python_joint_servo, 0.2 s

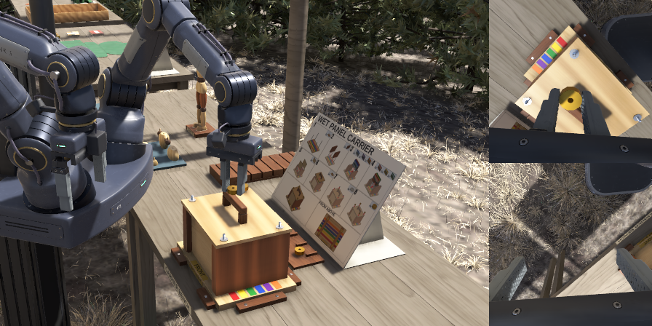R joints -15 -17 -28 116 -28 76 -7, 269 -372 1141, 0 0 -100, 0 100 0, 110. L joints -47 56 -15 69 -4 69 120, 476 -112 1054, -1 0 -100, -99 17 1, 26. Torso joints 593. Base. Camera 800 -1221 1629, -24 88 -41, 96 27 2
right.servo_j([-0.257, -0.288, -0.493, 2.016, -0.493, 1.329, -0.116])
right.gripper.move(0.110)
left.servo_j([-0.822, 0.980, -0.255, 1.197, -0.067, 1.202, 2.087])
left.gripper.move(0.026)
torso.move(0.593)
base.move(0.000, 0.000, 0.000)

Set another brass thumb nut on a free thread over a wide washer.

right.servo_j([-0.258, -0.289, -0.492, 2.014, -0.492, 1.332, -0.116])
left.servo_j([-0.897, 1.030, -0.338, 1.155, 0.024, 1.214, 2.477])
left.gripper.move(0.000)
